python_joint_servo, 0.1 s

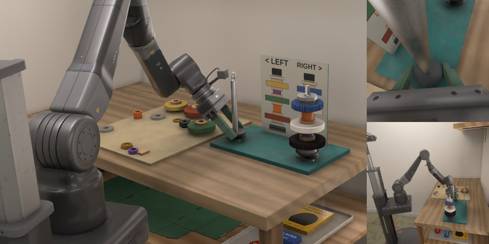R joints 1 53 89 -55 52 -52, 604 -193 40, 2 -64 -77, -100 -2 -1, 63. Torso joints 471. Base. Camera -926 -705 617, 87 38 -32, 38 -92 -6
arm.servo_j([0.023, 0.919, 1.547, -0.957, 0.902, -0.908])
arm.gripper.move(0.063)
torso.move(0.471)
base.move(0.000, 0.000, 0.000)

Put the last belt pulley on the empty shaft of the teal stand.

arm.servo_j([0.024, 0.920, 1.547, -0.958, 0.901, -0.909])
arm.gripper.move(0.068)
